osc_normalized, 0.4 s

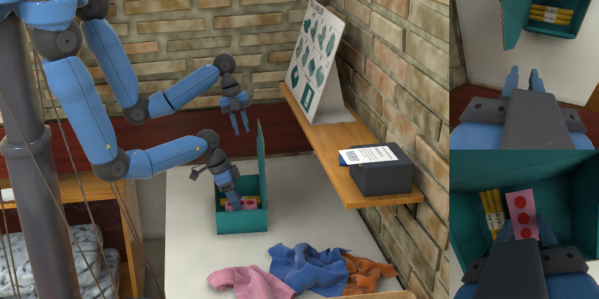R 479 21 47, 34 0 -94, 0 -100 0, 49. L 516 231 202, 20 -17 -96, -98 0 -21, 24. Base. Camera 445 -1567 946, 0 91 -41, 100 -3 -6

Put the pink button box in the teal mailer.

[-0.005, 0.095, -0.124, 0.000, 0.000, 0.000, 0.06, 0.000, 0.000, 0.000, 0.000, 0.000, 0.000, 0.48, 0.000, 0.000, 0.000]
